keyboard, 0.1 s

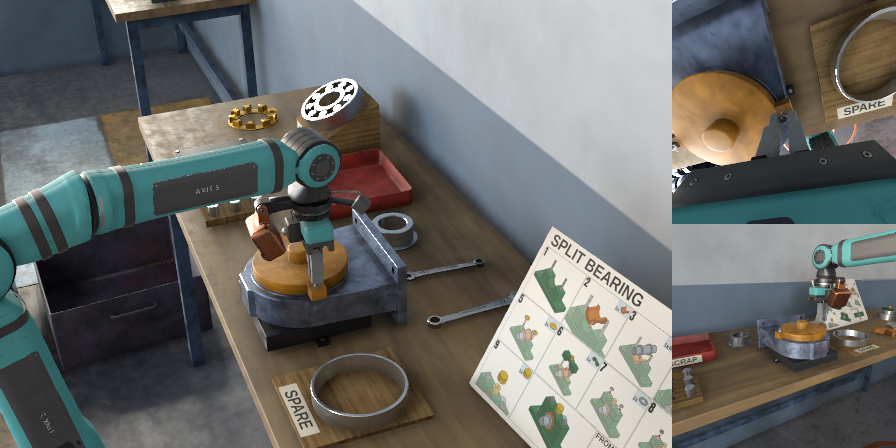R -77 912 1400, 0 100 0, 25 0 -97, 12. Camera 1054, -2 50 86, 100 5 0

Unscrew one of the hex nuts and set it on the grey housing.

> d8 r1 w5 e11 x12
